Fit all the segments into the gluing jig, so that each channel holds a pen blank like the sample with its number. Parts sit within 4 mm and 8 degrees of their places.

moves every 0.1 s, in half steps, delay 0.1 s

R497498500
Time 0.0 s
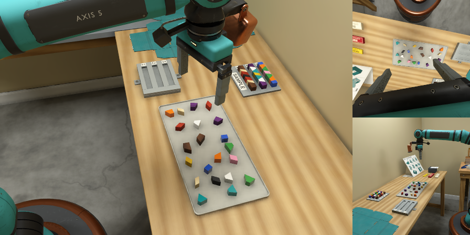C546 R516612380500600500440500580110

E500491
E500470
E500448
E500439
E500452
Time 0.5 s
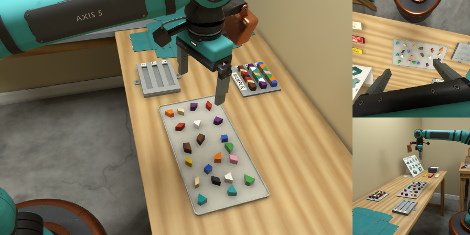C546 R516612380500600500440500580110

hold
hold
hold
hold
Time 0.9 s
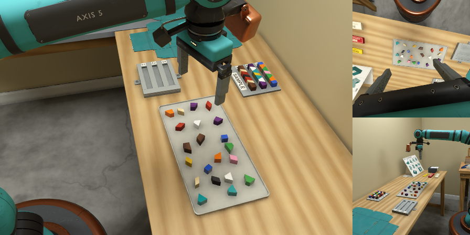C546 R516612380500600500440500580110

hold
hold
R499508504500498500460
R500522513500494500460
R502548524500490500460
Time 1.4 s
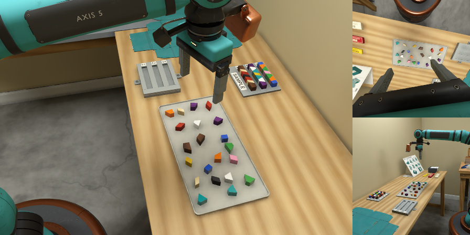C546 R516613381500600500439500579076

R505570534500486500460
R505590539500484500471
R507598542500482500500
R505602544501482498500
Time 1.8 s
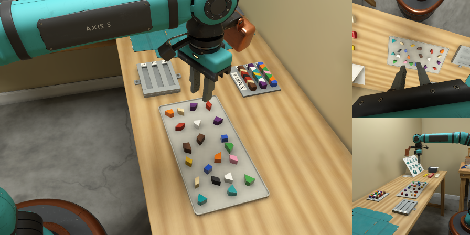C546 R517625386500600500434500575028

R506604544501482499500
R505606544501482499500
R507608544500480500500
R507608543500480500500
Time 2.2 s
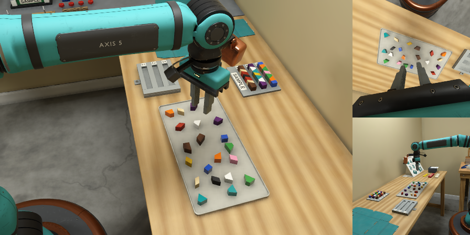C546 R519644394500600500425500567028

R506610543500482500500
R508610543502482499500
R506612543502482499500
R506606541502482499500
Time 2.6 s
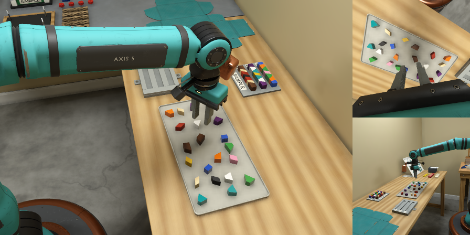C546 R520663401500600500419500558028

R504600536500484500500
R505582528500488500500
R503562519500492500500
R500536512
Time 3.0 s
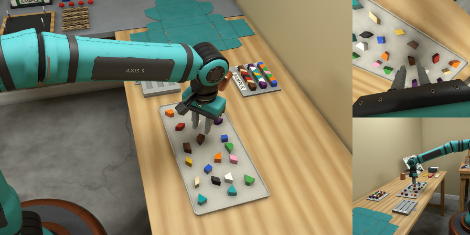C546 R522678407500600500414500552028

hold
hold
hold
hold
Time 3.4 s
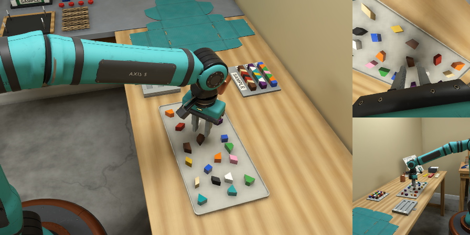C546 R521680407500600500414500551028

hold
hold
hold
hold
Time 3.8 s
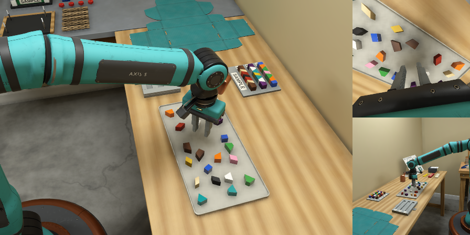C546 R522680407500600500414500551028

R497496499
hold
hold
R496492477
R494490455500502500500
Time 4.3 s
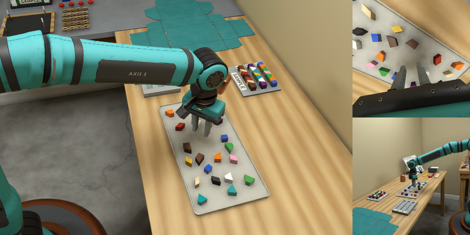C546 R521680407500600500414500551028

R491492422500504500500
R490498406500506500500
R491508412500506500500
R493512431
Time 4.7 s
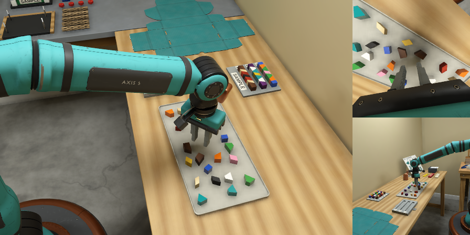C546 R520679395500600500415500553028

R494512461
hold
hold
hold
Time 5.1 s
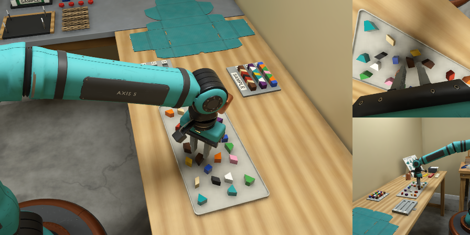C546 R520681389500600500416500554028

R499498498500502500500
hold
hold
hold
R498508501
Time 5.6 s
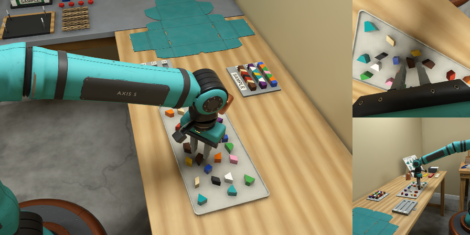C546 R520681388500600500416500555028

R498518501500498500500
R497526499
R499528498
R499520498
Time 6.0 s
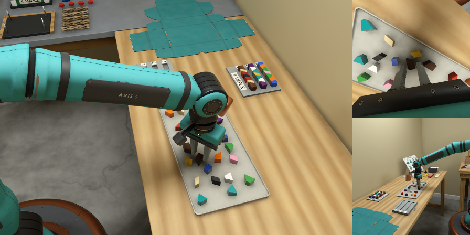C546 R520684388500600500416500554028

R500512500
hold
hold
R497498499499500498485
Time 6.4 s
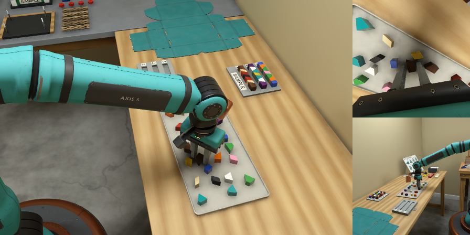C546 R520687388500600500416500554028

hold
hold
hold
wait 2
R498470501
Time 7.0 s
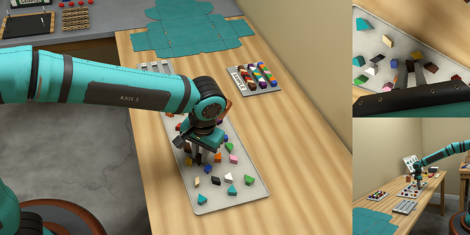C546 R520687388500600500416500554018

R495444503500502500500
R487434520503518501500
R472444545504538502500
R454462582505570504500
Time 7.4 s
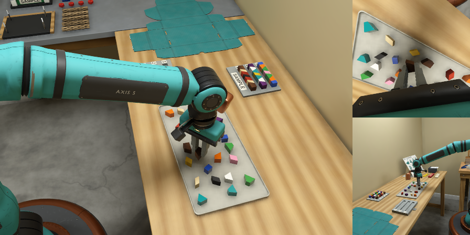C546 R519679391500600501420499561018

R436472611505594504500
R427480627507610505500
R426484633507614503500
R426488633510614503500
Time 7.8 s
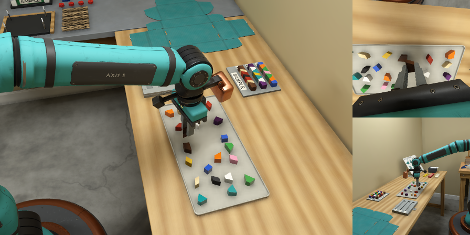C546 R508675410499600504465496594018

R427490631510612502500
R430494627510610500500
R431496623510608498500
R433498620510608497500
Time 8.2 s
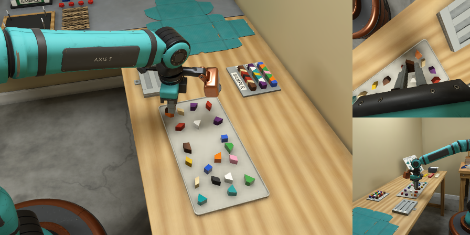C546 R498674428502600508519492598018

R435500619509606495500
R438504615509604496500
R438508614507602496500
R438510612506600495500
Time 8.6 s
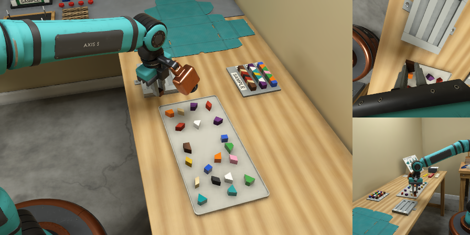C546 R487675450511599509575486564018

R445516598504588495500
R459524576505570496500
R474522547504544497500
R486514523
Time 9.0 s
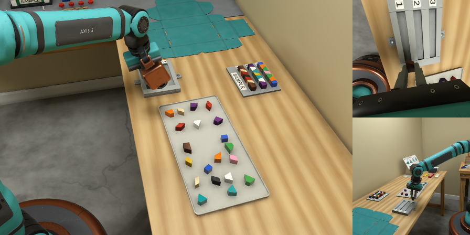C546 R480678464517598505594483529018

R494504507500508500500
hold
hold
hold
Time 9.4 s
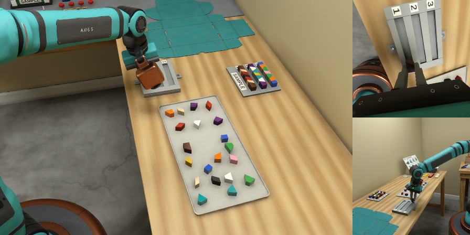C546 R479679465517598504596483523018

hold
hold
hold
hold
R501498496
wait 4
R499500498
R500504500
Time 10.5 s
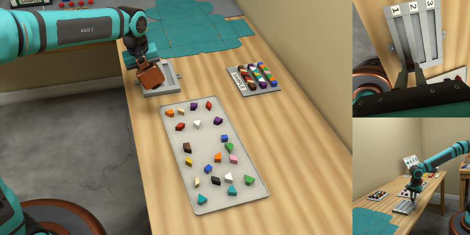C546 R479679465517598504596483523018

R500510500
R500512500
R499512498
R499512498
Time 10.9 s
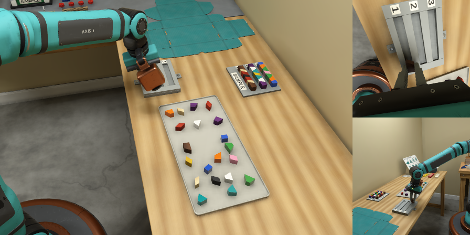C546 R479681465517598504596483523018

R499510498
R497508497
R497504497501500504500
R499504498500500510500
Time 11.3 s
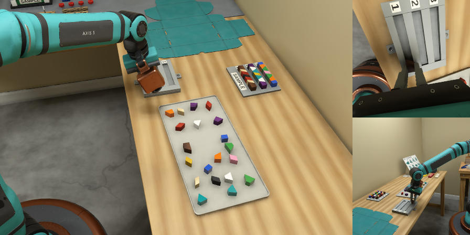C546 R479683465517598504596483523018

R500504498498500518500
R502506499494500525500
R503506497494500525500
R503506497495500519500
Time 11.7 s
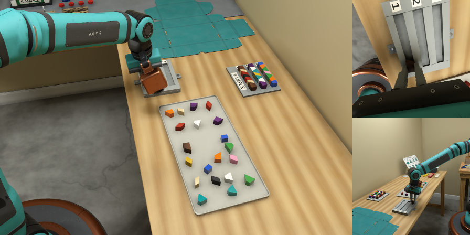C546 R479684465505600501597495523018

R500502498497500512500
hold
hold
hold
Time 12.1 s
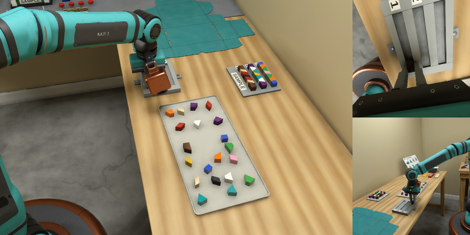C546 R479685465500600500597500523018

R500498498500500500510
R500498498500500500508
hold
hold
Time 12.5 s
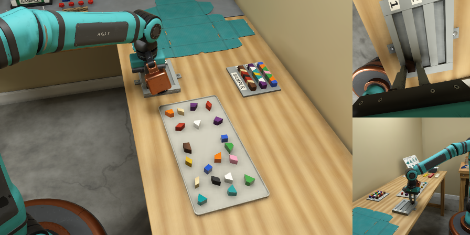C546 R479685465500600500597500523026

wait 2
R499476498
R499458494500498500503
R508448475500488500500
R518454451500474500500
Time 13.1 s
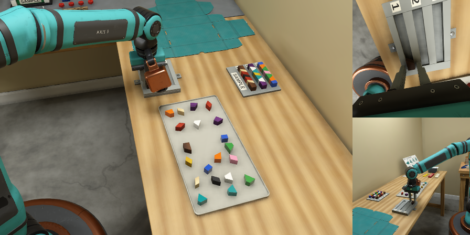C546 R479681465500600500597500524029

R535468412500452500500
R548476381500434500500
R558484355500422500500
R564486346501416498500
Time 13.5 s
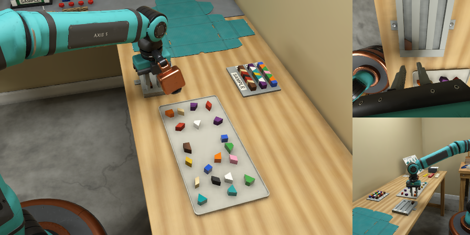C546 R486676448500600500584500554029

R565492342501414498500
R565492341500412497500
R563498340499412499500
R564500341499412498500
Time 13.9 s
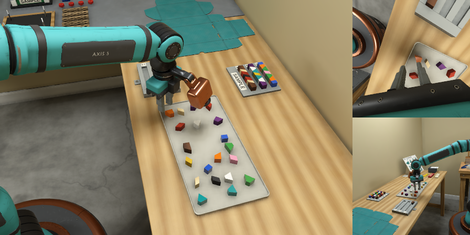C546 R497675423500600501549499587029

R564502340499412498500
R565506342499412498500
R565508342498412499500
R565510344498414498500
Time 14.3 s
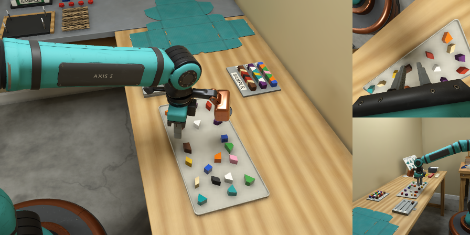C546 R506676400499600501507499600029

R560514351498418498500
R555516363498426498500
R541522393499442498500
R531524422498458499500
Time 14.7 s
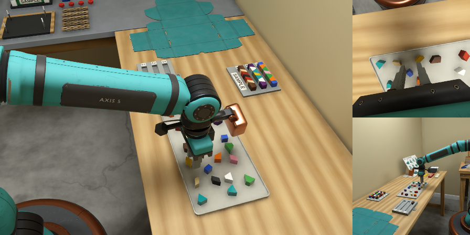C546 R516678377500600501463499593029

R517520457498476499500
hold
hold
hold
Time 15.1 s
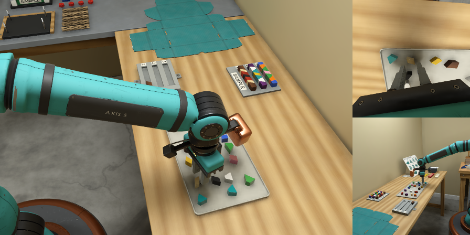C546 R519681369500600500450500586029

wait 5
R497498501
R496498502
hold
hold
hold
